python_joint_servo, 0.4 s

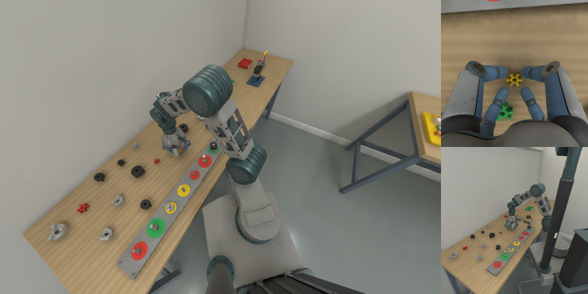R joints -3 -44 24 111 0 45 -42, 476 276 25, 0 0 -100, 2 100 0, 41, tips 0 -30 158, 29 0 158, 0 30 158, -30 0 157. Torso joints 578. Base. Head -12 56. Camera 9 148 688, 54 -12 -83, -21 -98 0
arm.servo_j([-0.056, -0.760, 0.416, 1.943, -0.002, 0.783, -0.732])
arm.gripper.move(0.041)
arm.move_thumb(0.000, -0.030, 0.158)
arm.move_index(0.029, 0.000, 0.158)
arm.move_middle(0.000, 0.030, 0.158)
arm.move_ring(-0.030, 0.000, 0.157)
torso.move(0.578)
base.move(0.000, 0.000, 0.000)
head.move(-0.215, 0.979)

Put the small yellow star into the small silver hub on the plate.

arm.servo_j([-0.056, -0.759, 0.440, 1.948, -0.002, 0.753, -0.733])
arm.gripper.move(0.026)
arm.move_thumb(0.000, -0.023, 0.156)
arm.move_index(0.021, 0.000, 0.156)
arm.move_middle(0.000, 0.020, 0.156)
arm.move_ring(-0.021, 0.000, 0.155)
head.move(-0.212, 0.976)
